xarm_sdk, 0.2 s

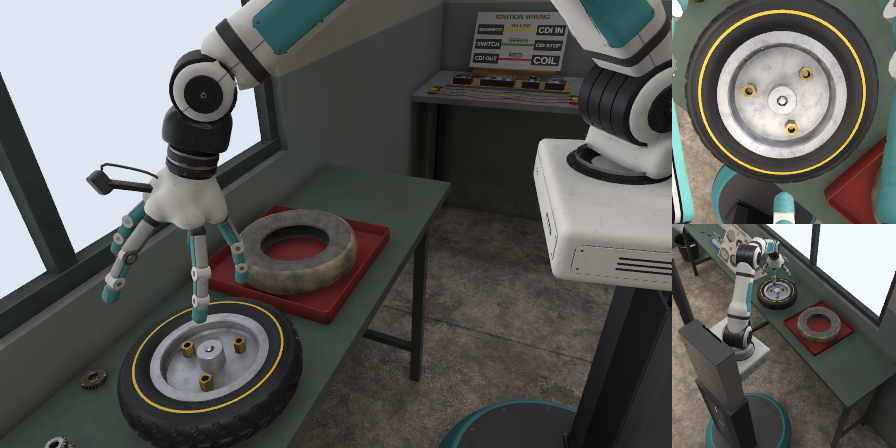R 653 331 248, 29 17 -94, -32 -91 -26, 158, tips 0 -90 146, 86 -28 147, 53 73 146, -53 73 147, -85 -28 147. Base. Camera 289 758 611, 26 -82 -51, -96 -26 -6
arm.set_servo_cartesian([652.7, 330.5, 248.0, -164.4, -12.3, -22.9])
arm.set_gripper_position(850)
arm.move_thumb(0.0, -89.8, 146.3)
arm.move_index(85.5, -27.9, 146.7)
arm.move_middle(53.3, 73.1, 146.4)
arm.move_ring(-52.9, 72.7, 146.6)
arm.move_little(-85.3, -27.8, 146.9)
base.move(0.0, 0.0, 0.0)

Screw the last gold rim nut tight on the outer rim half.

finish()
